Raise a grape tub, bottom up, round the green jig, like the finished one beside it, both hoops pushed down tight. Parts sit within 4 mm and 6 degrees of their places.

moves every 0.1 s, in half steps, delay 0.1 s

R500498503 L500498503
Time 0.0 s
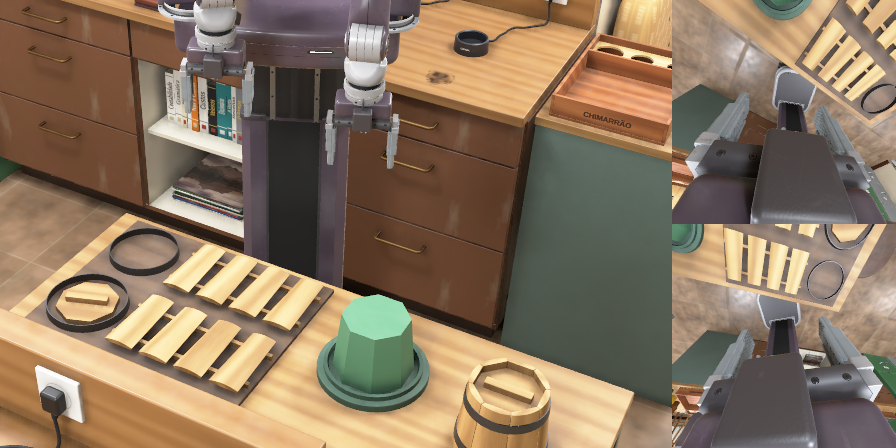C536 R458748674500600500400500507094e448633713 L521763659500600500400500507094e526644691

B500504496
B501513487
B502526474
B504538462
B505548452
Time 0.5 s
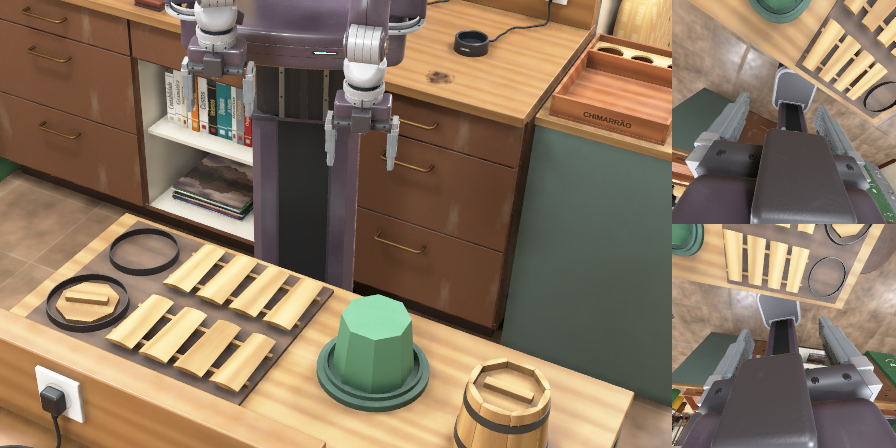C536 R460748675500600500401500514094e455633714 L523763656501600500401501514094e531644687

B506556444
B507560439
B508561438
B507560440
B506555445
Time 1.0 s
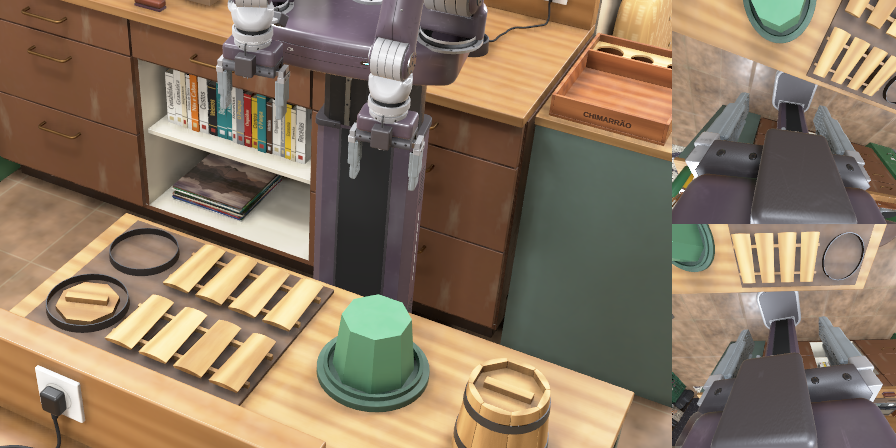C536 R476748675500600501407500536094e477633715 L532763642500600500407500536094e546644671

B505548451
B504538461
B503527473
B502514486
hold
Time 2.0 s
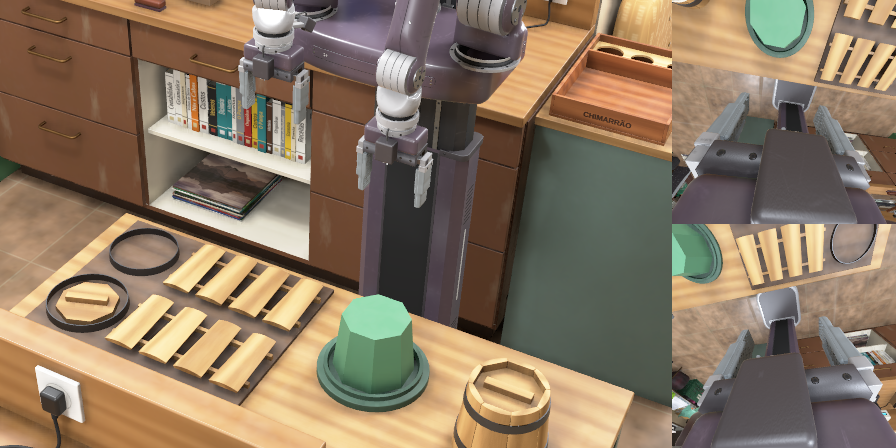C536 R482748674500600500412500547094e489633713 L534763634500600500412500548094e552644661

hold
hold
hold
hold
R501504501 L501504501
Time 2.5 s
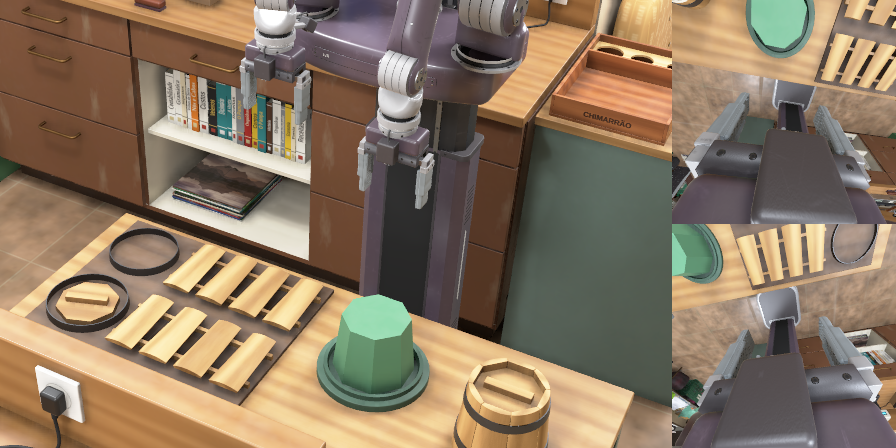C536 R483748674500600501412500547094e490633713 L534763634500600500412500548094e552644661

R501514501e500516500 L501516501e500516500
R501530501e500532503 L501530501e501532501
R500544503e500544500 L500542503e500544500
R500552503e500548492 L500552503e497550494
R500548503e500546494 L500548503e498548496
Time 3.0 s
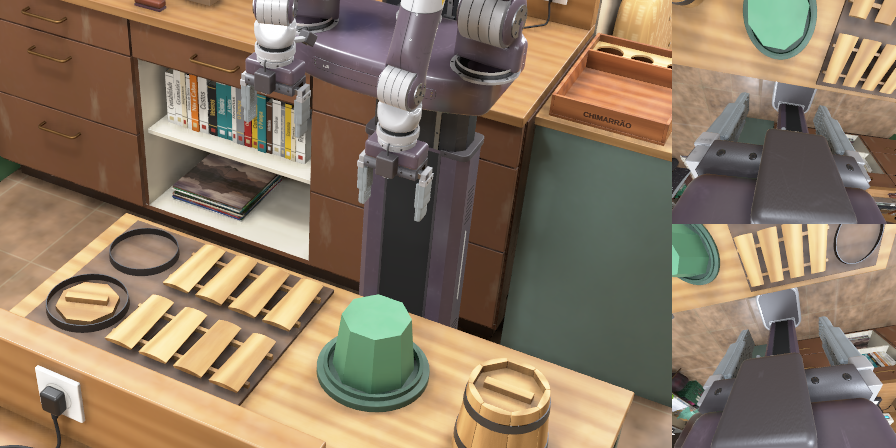C536 R483758674500600501412500547094e489642711 L534773634500600500412500548094e551653660

R501542501e500544500 L501542501e499544499
R501540501e500542500 L501540501e500542500
R502540504e500542500 L501540501e500542500
R500542503e500542500 L500540503e500542500
R500540503e500542500 L500538503e500542500
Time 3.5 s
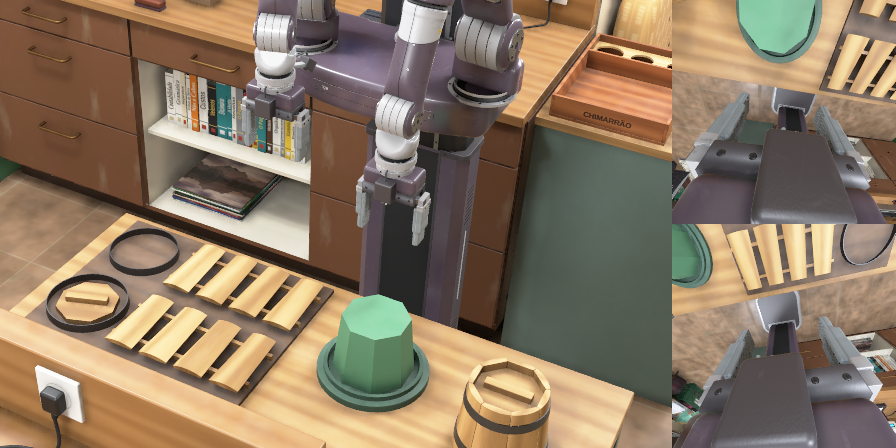C536 R483770674500600501412500547094e489654711 L534785634500600500412500548094e551665660

R501530501e502538507 L500530503e503536506
R501516501e502524510 L501516501e504524507
hold
R500498503
hold
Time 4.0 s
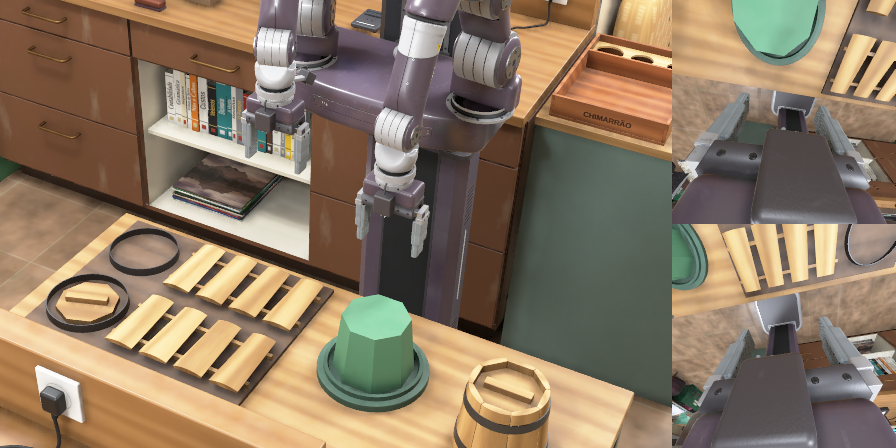C536 R483774674500600500412500547094e490659713 L534789633500600500412500548094e552670661

hold
R497500500 L501500501500500500460
R484508496499498501500 L507498496500500500460
R467518491497496500500 L515498490500500500460
R443530482494494500500 L525498479500500500467
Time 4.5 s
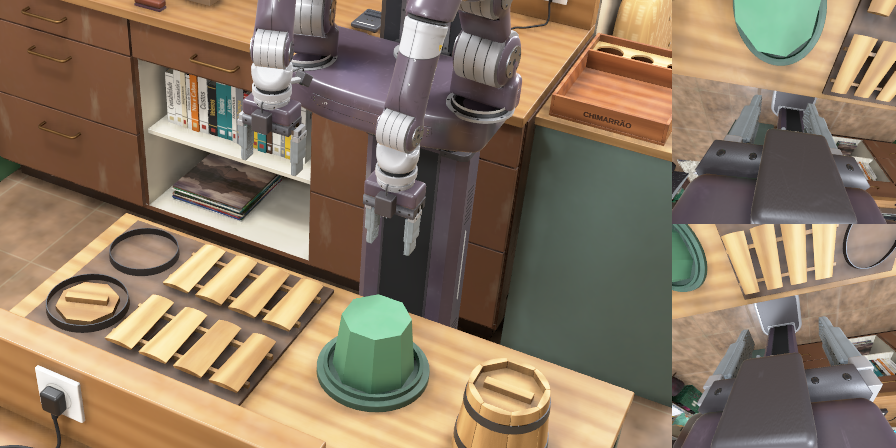C536 R479776672500600500411500546094e487661710 L536789632500600501412500548053e553670660

R421540475493490502500 L533500471
R409546471493488502500 L541498462
R403548469492488503500 L548498455
R400550469492488506500 L554498452
R400550469492490506500 L557498452
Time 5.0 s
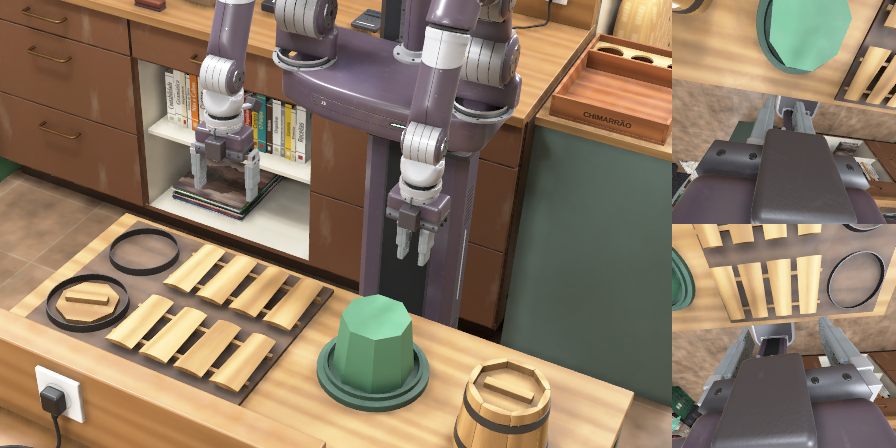C536 R455789664500600494407502537094e472671700 L547789621500600501412499548028e560671654

R403550469492490503500 L557498452
R400550469492488503500 L557498452
R400550469492488506500 L555496450
R400548469492488506500 L554498452
R401548467490488505500 L554498455
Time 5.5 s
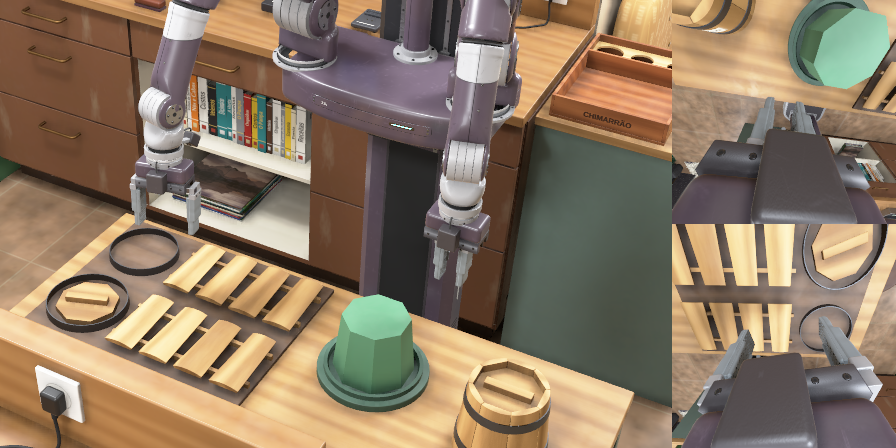C536 R429803655499599487404503526094e454688694 L562789608500600501412499547028e569675647

R401548467490490505500 L551496455
R403550469492490506500 L546498460
R404546470492490506500 L540498466
R417540474492490506500 L532498472
R434532479493492504500 L525498479
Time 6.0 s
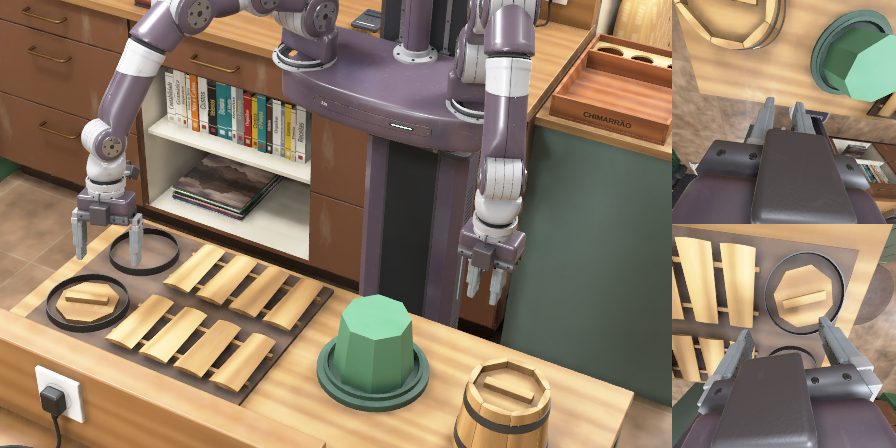C536 R406815648498598481402502517094e442705693 L572789597500600501412499548028e575678643

R453522486494496503500 L518498487
R470512491497498503500 L514498491
R486504495497498503500
R497500500 L503498500
hold
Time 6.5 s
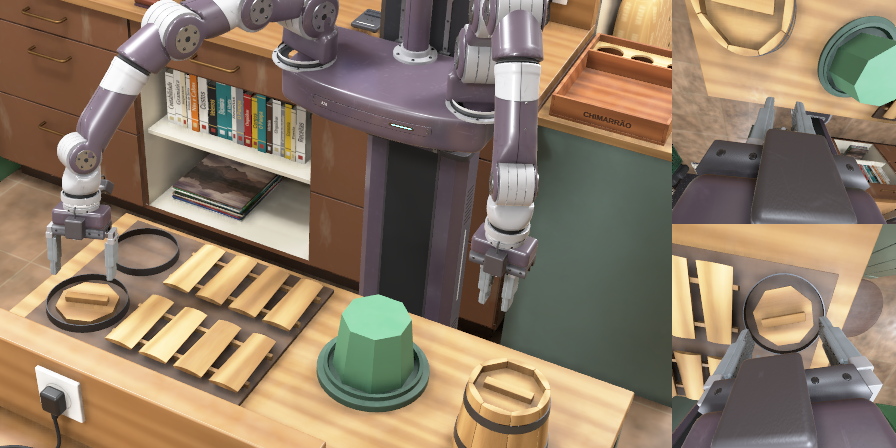C536 R396819645497597478401500514094e437717693 L576789594500600501412500548028e577679641

hold
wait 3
L502498504
hold
hold
R501498501
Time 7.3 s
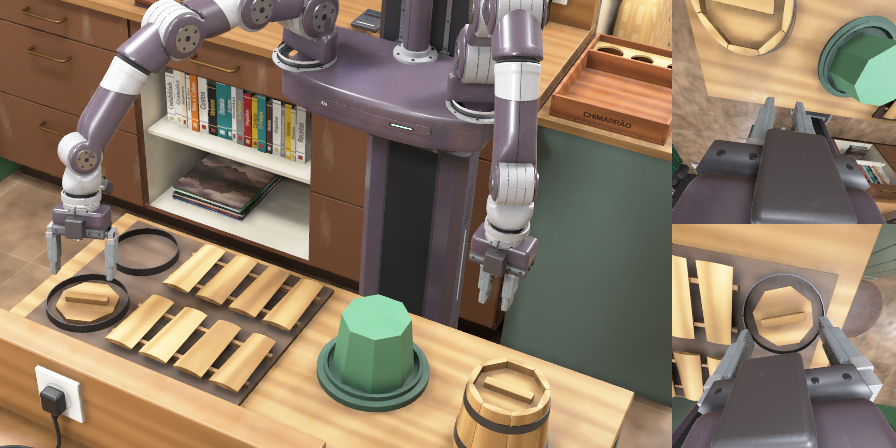C536 R396819645497597478401500514094e437717693 L576788595500600501412500547028e577679641

hold
R503500500 L501498501
R503516497
R503534491
R503546489
R501546490
R501540493
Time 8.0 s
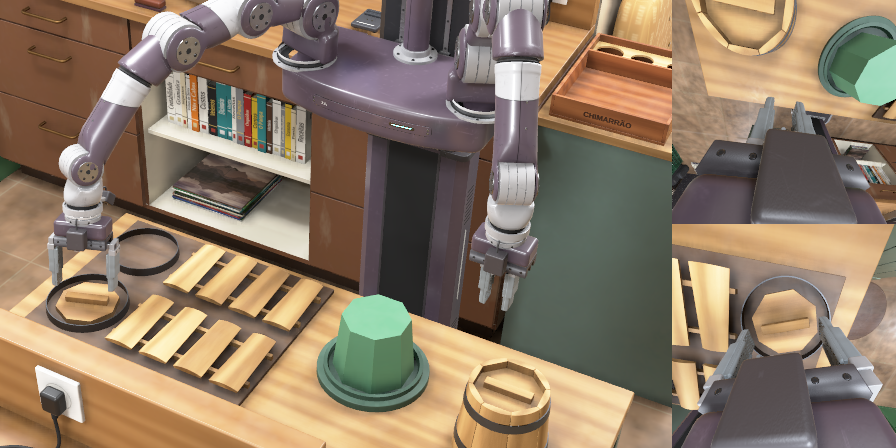C536 R397826643497597478401500514094e437724692 L576788595500600501412500547028e577679641

R500528494
R500512497
R501502501499500501460
R501498501500500500460
R501498501500500500460
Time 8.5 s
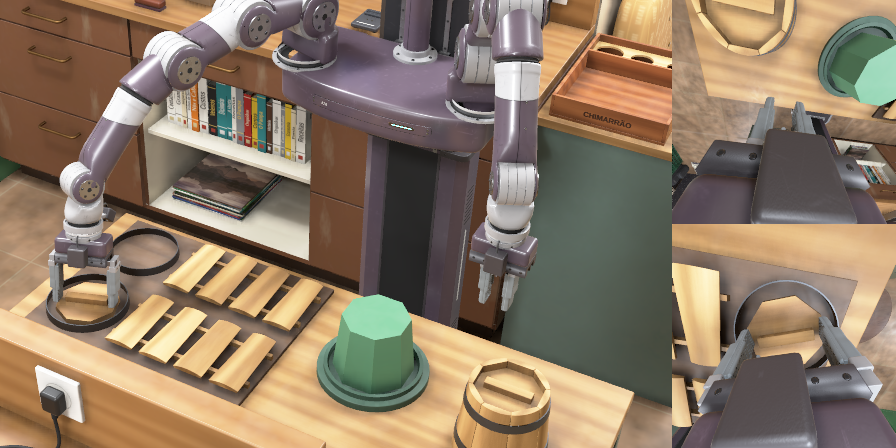C536 R397833641497597478401500514085e437732691 L576788595500600501412500548028e577679641

R501498501500500500490
R503494503500500500490
R504478501500500500490
R514458497
R546450489500504500500
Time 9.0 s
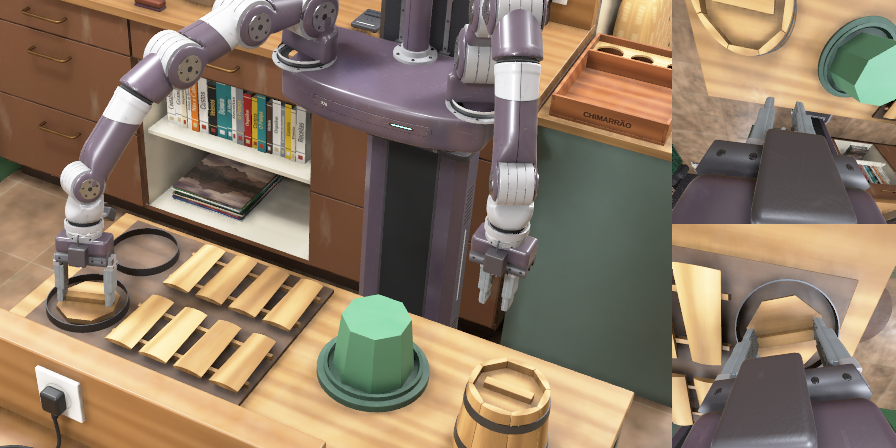C536 R397830641497597478401500514079e438727691 L576788595500600501412500547028e577679641

R580450479500506500500
R600454473500506500500
R611458470501508499500
R614460470501508499500
R611460470501508499500
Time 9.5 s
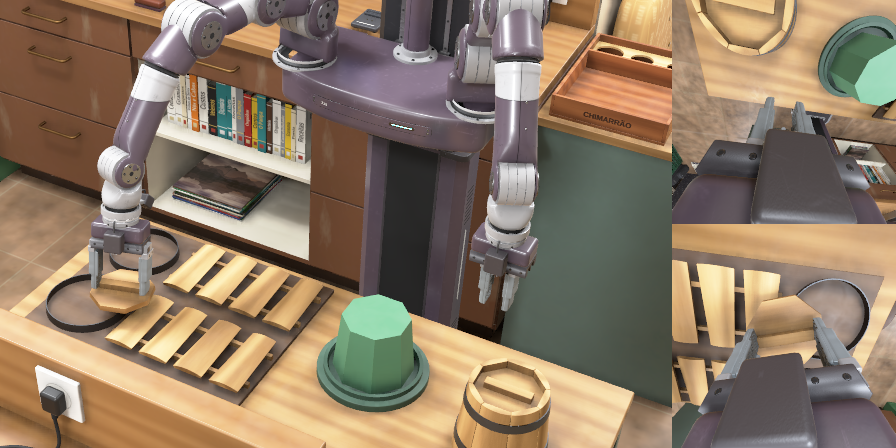C536 R421818634495597478402499520079e453708684 L576788595500600501412500547028e577679641

R611460470500508497500
R611460470500508497500
R611462470499508499500
R614462470500508500500
R611462470501508499500
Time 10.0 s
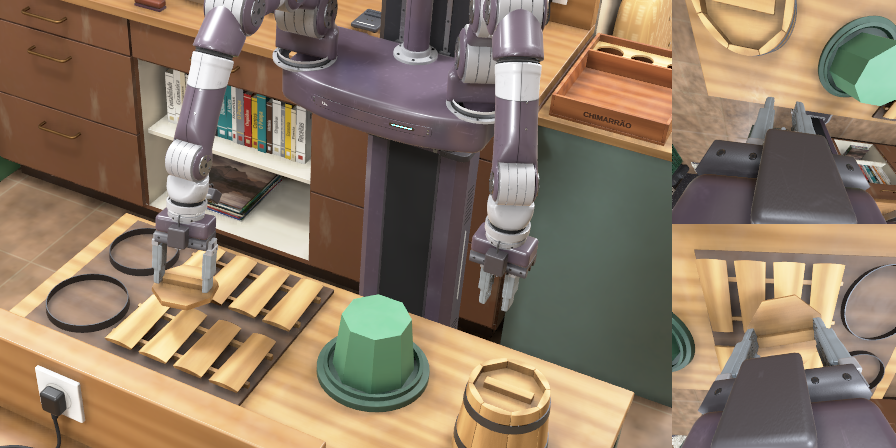C536 R450808626493597478404499528079e472696679 L576788594500600501412500548028e577679641

R611462470500508497500
R611464470499508499500
R614470470500508500500
R615474468500508500500
R615480468500508497500
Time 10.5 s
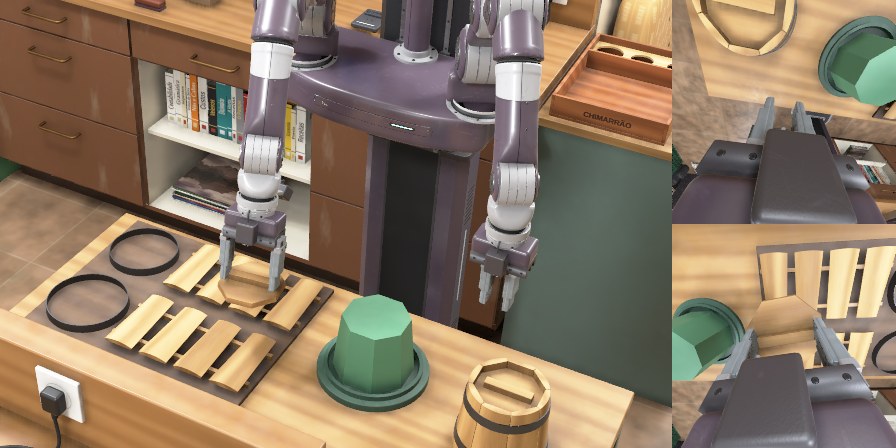C536 R477800618491597479406499534079e487692677 L576788594500600501412500547028e577679641

R615484468500510497500
R614490470499510499500
R612494468499508499500
R611498470499508499500
R595502475499506499500
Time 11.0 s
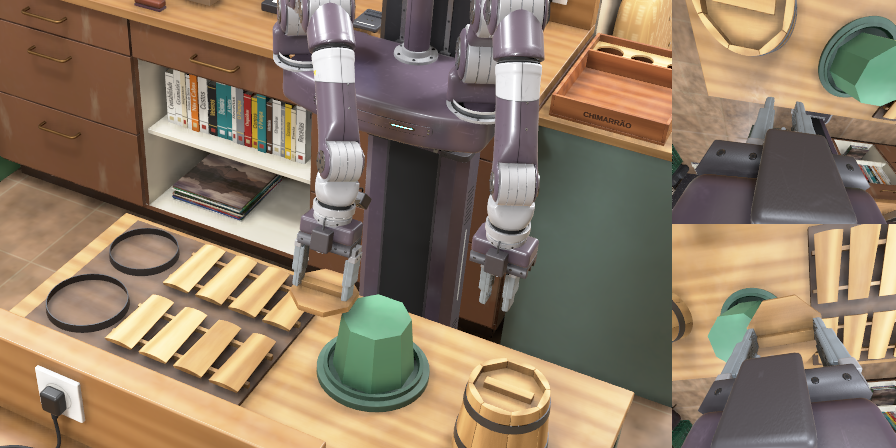C536 R511797608490598480410499543079e509699674 L576789594500600501412500547028e577679641

R580502479499506499500
R556500487
R535500492499502499500
R516500498
R504498501
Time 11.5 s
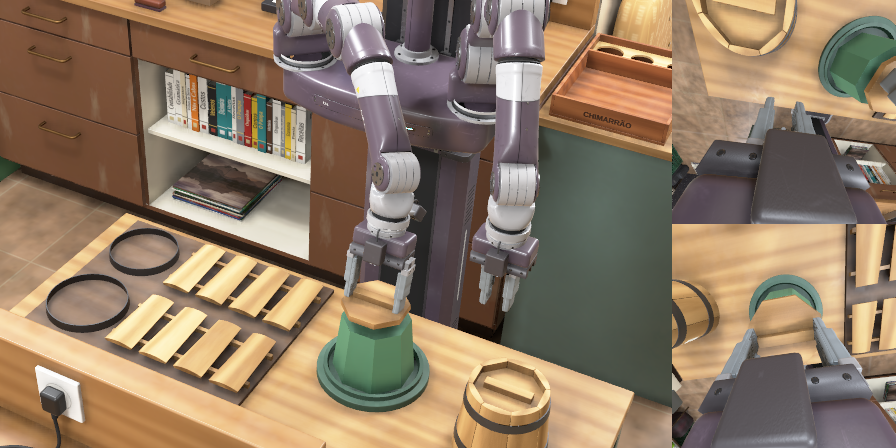C536 R527798603489597480412500547079e516706673 L576789594500600501412500547028e577679641

hold
hold
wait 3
R497498506
hold
hold
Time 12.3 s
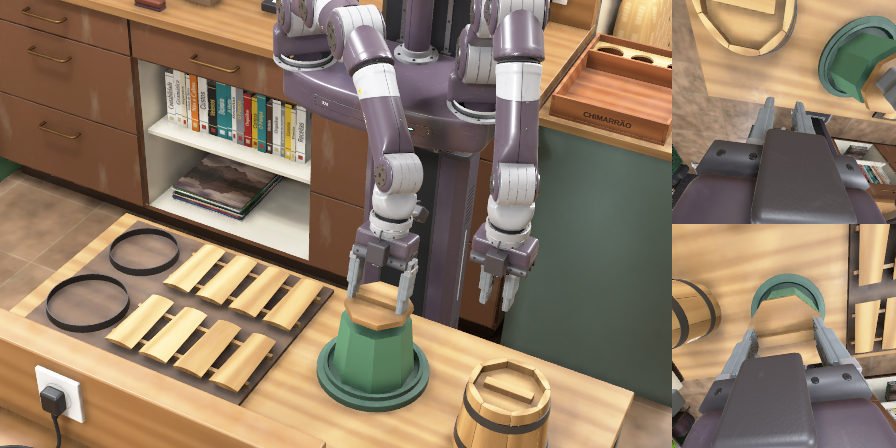C536 R528798603490597480412500547079e517706673 L576789594500600501412500547028e577679641

hold
R497510503
R496522504
R496524504
R499518504
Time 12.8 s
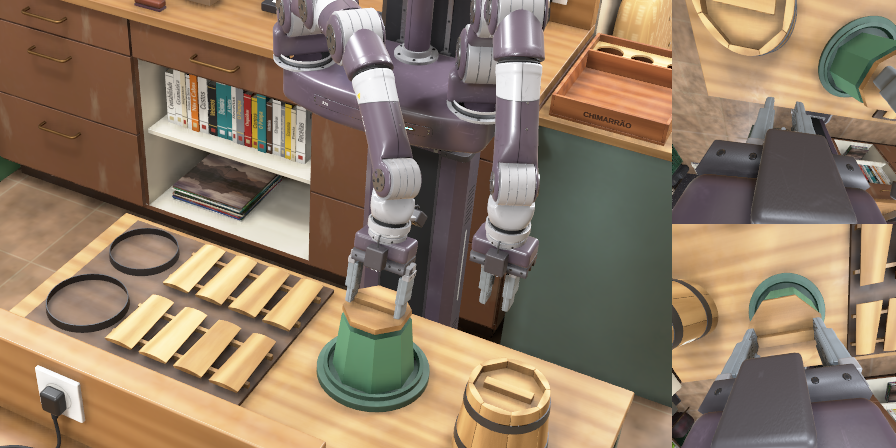C536 R527801603490597480412500547079e517708672 L576789594500600501412500547028e577679641

R499508504
R499500504500500500515
hold
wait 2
R500496503
R497480503
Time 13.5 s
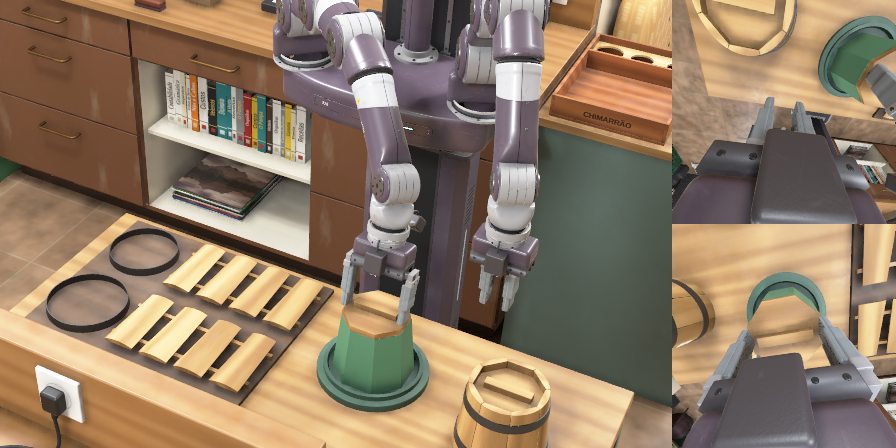C536 R527803603490597480412500547094e517710672 L576789594500600501412500547028e577679641

R492462503499500501470
R460454504
R425458506499500501500
R401474508496500502500
R388488507494500503500
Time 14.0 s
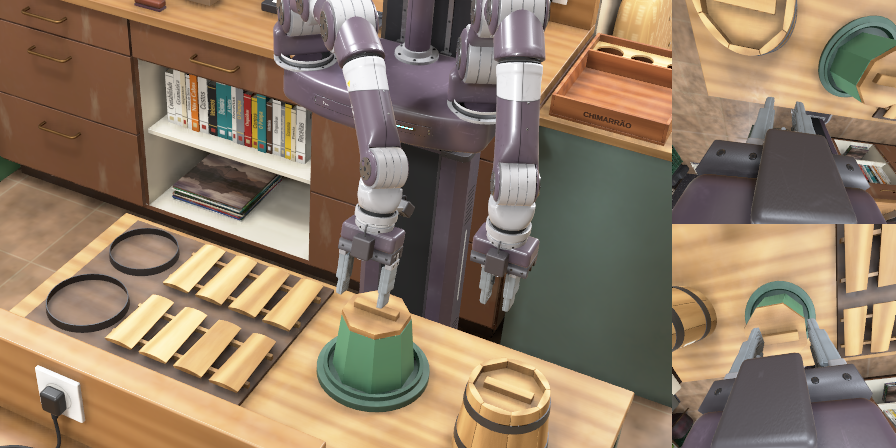C536 R517794604489597479412500547064e509699674 L576789594500600501412500548028e577679641

R388508507496500504500
R397526507497502503500
R411554507497502503500
R425578506497500503500
R431588506496500502500
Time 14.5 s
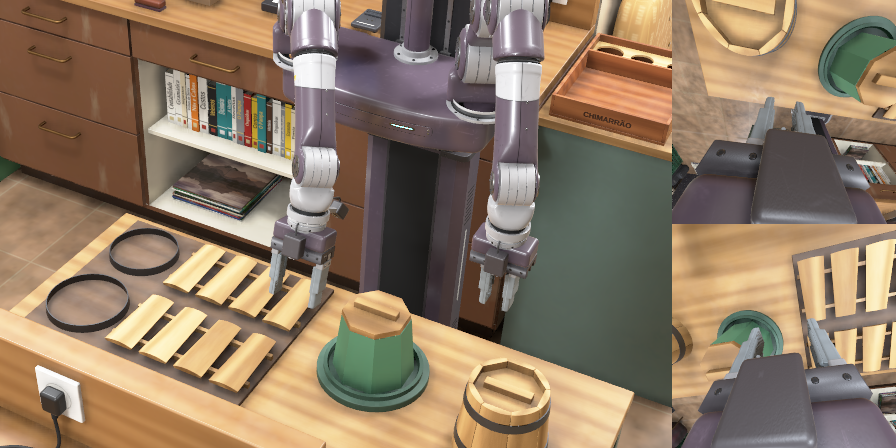C536 R489802605487596476412499547064e495703672 L576788594500600501412500547028e577679641

R434584503496500502500
R439574506496500502500
R452558504
R472542504
R489528503499500501500
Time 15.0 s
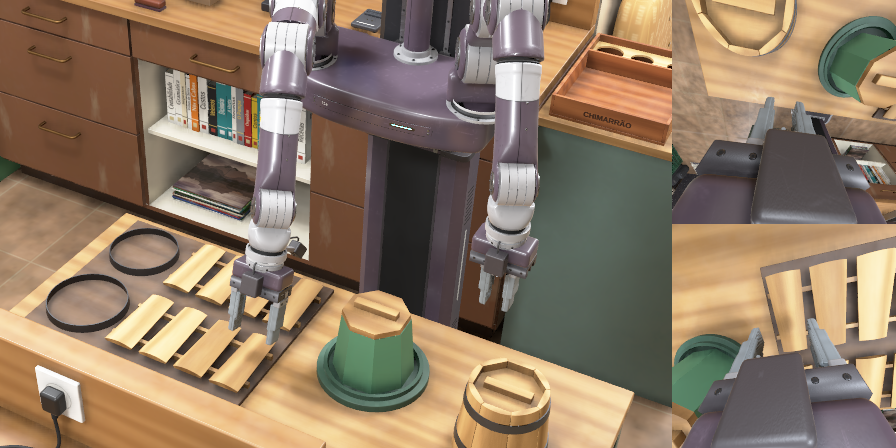C536 R475821606486595474412500547064e488715669 L576789594500600501412500548028e577679641

R496514502
hold
hold
hold
hold
R497512497
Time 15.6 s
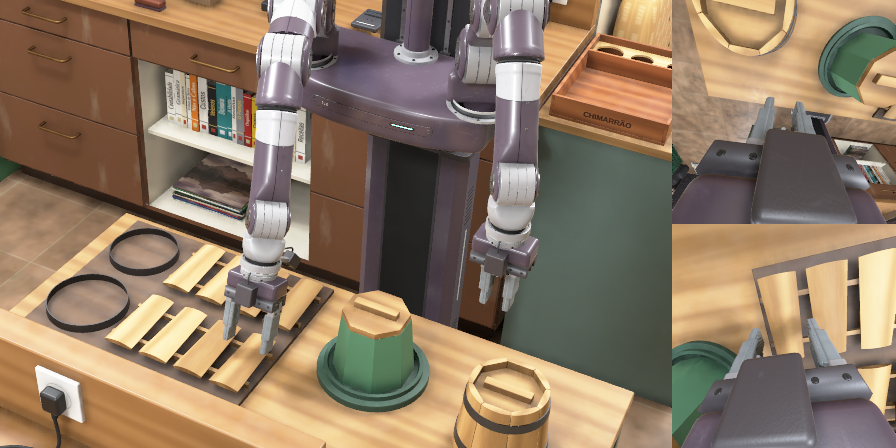C536 R473825606486595473412500547064e487719669 L576789594500600501412500547028e577679641

R496524493497500500500
R494532492
R494532492
R496528493
R497520497
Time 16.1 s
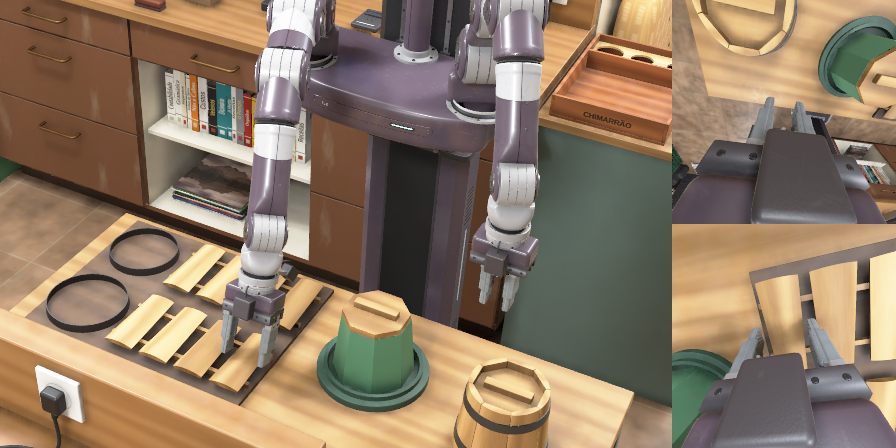C536 R472832603485595473412500547064e486728668 L576789594500600501412500548028e577679641

R499510501
R499502501499498501460
R500498503500498500460
R500498503500500500490
R500498503500500500490
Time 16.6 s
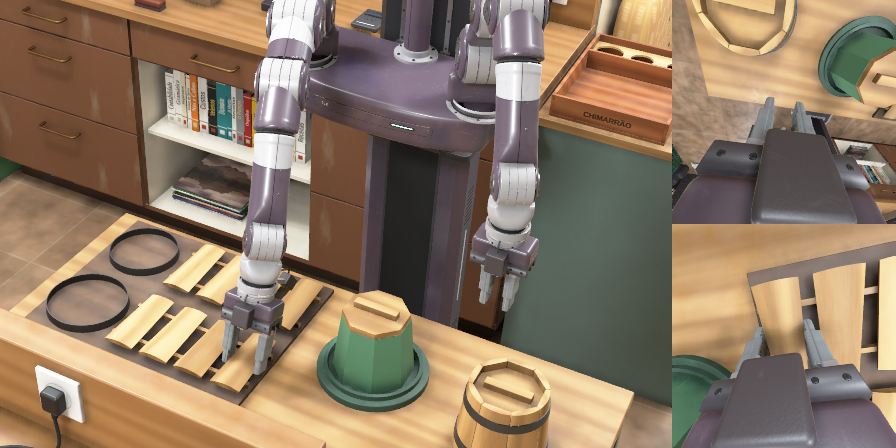C536 R472835603485595472411500546053e486730668 L576788594500600501412500547028e577679641

R500494503500500500490 L496496504
R500478503499502499500 L479490513500498506500
R500456506501506496500 L460484525499494513500
R503428520505516489500 L433476542501490520500
R509406531508528480500 L411470553502488527500
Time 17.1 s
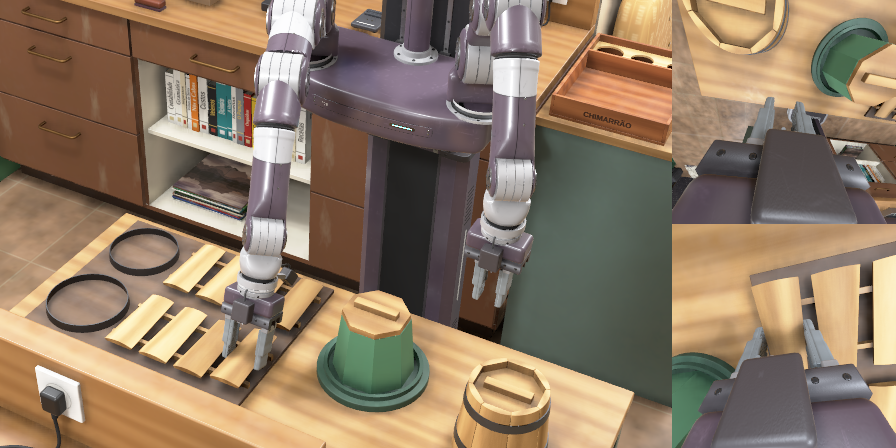C536 R472829603486595474413501549053e486721668 L570786598494600500411495545028e575675645

R515408545512540470500 L396466561502488532500
R519426556515548464500 L390468564502488535500
R520440560516552463500 L387470564505486535500
R522448562517552461500 L386472563507486537500
R522450562517552461500 L386472563508486538500
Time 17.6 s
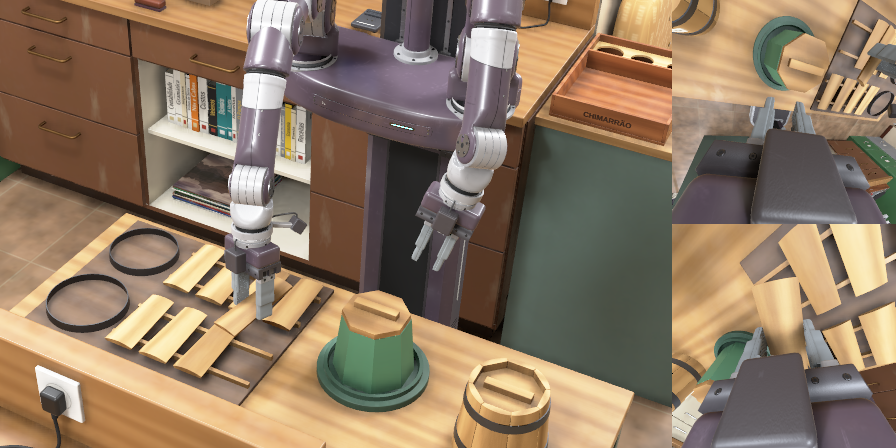C536 R476810614503599484438514577053e483704673 L545779612469595501411471534028e570669654

R523450560514552461500 L387472564508488538500
R521450559514552461500 L389474565508488538500
R521452559516550463500 L392476565508488535500
R520456549515544467500 L405482556508490532500
R515464539512536473500 L422486545506492528500
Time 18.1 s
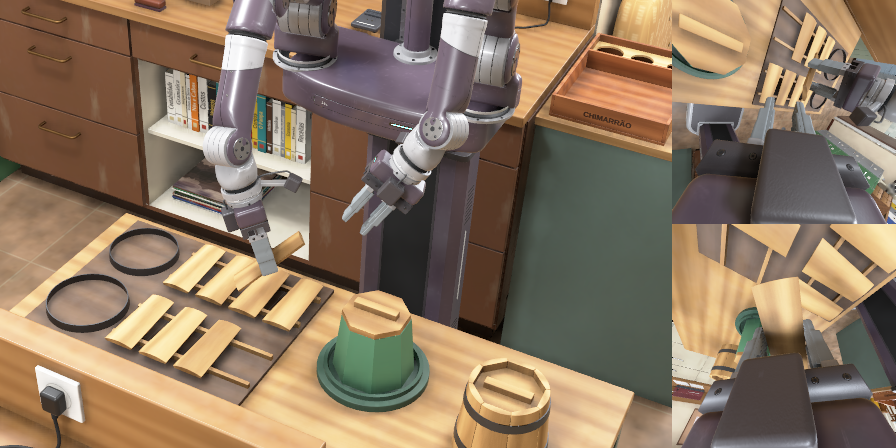C536 R482797630531595489487515598053e477690681 L515773628441581501421442520028e564668663

R512474528508526480500e485476513 L446490531505494521500e490510507
R509482520505518486500e493488504 L464492524503496514500e486506500
L483496512e491502497
R502496504 L495498506
hold
